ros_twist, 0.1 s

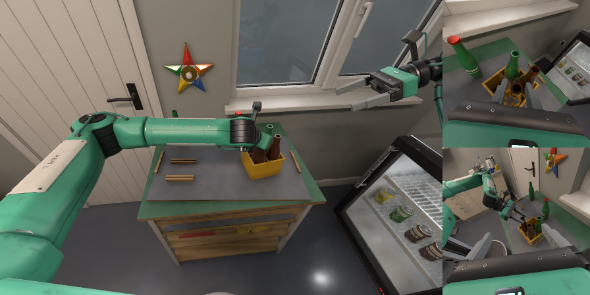R 627 -305 398, 3 87 -49, 99 -9 -11, 110. L 654 -98 205, 66 -42 -63, -53 -85 0, 39. Camera 139 6 628, 73 7 -68, 10 -100 0

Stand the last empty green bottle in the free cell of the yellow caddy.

right_twist: {linear: {x: 0.000, y: 0.000, z: 0.000}, angular: {x: 0.00, y: 0.00, z: 0.00}}
right_gripper: {position: 0.110}
left_twist: {linear: {x: 0.023, y: 0.158, z: 0.118}, angular: {x: 0.01, y: -0.02, z: 0.10}}
left_gripper: {position: 0.042}
